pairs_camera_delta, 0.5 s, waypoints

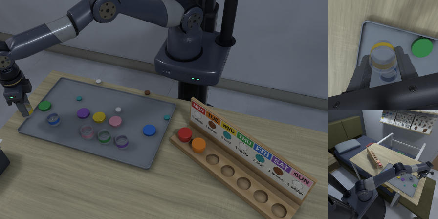R -473 -5 1074, 1 68 73, -22 -71 67, 39. Base. Camera 871, -1 -68 -74

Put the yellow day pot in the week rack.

position x=+175 y=+1 z=-68 grip=-4 | base forward=+0 left=+0 turn_left=+0.0
